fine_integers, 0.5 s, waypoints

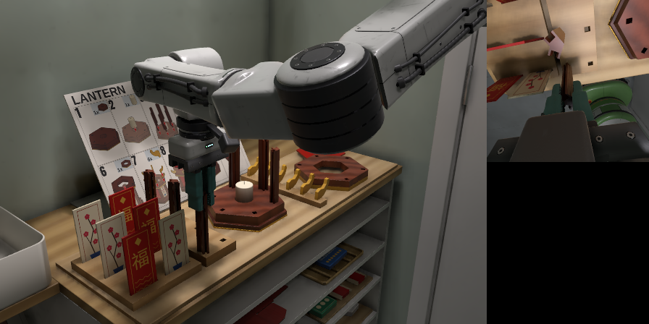R 672 243 134, 0 0 -100, 0 -100 0, 17. Base. Camera 91 784 527, 62 -69 -38, -75 -66 -1
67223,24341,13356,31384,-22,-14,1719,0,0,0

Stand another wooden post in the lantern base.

67220,23998,16144,31391,-565,-18,18,9,-5,-1
